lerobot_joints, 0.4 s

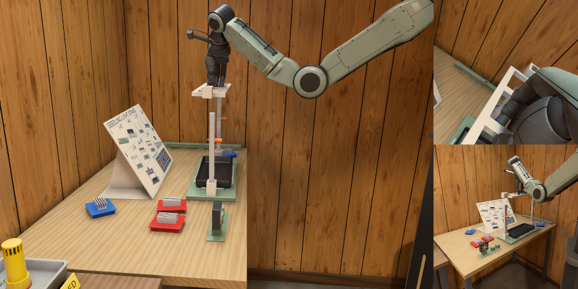R joints -58 45 83 -38 -108 58, 537 512 368, 6 7 -100, 95 -30 3, 10, tips 20 42 148, 27 71 150, 5 71 149, -16 70 145. Torso joints 769. Base. Camera -681 809 489, 93 -25 -27, -25 -97 1
{"j1.pos": -57.8, "j2.pos": 45.5, "j3.pos": 83.4, "j4.pos": -38.2, "j5.pos": -108.3, "j6.pos": 57.9, "grip.pos": 9, "thumb_x.pos": 19.7, "thumb_y.pos": 41.6, "thumb_z.pos": 148.4, "index_x.pos": 26.9, "index_y.pos": 71.4, "index_z.pos": 149.6, "middle_x.pos": 5.1, "middle_y.pos": 71.0, "middle_z.pos": 149.2, "ring_x.pos": -16.1, "ring_y.pos": 69.9, "ring_z.pos": 145.2, "t1.pos": 768.9, "forward.pos": 0.0, "left.pos": 0.0, "turn_left.pos": 0.0}

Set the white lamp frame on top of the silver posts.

{"j1.pos": -57.7, "j2.pos": 45.7, "j3.pos": 83.1, "j4.pos": -38.1, "j5.pos": -108.2, "j6.pos": 57.8, "grip.pos": 0, "thumb_x.pos": 18.2, "thumb_y.pos": 59.8, "thumb_z.pos": 142.3, "index_x.pos": 26.7, "index_y.pos": 59.9, "index_z.pos": 145.7, "middle_x.pos": 5.4, "middle_y.pos": 67.1, "middle_z.pos": 147.7, "ring_x.pos": -15.5, "ring_y.pos": 67.2, "ring_z.pos": 144.5, "t1.pos": 769.0, "forward.pos": -25.4, "left.pos": 0.2, "turn_left.pos": -0.7}
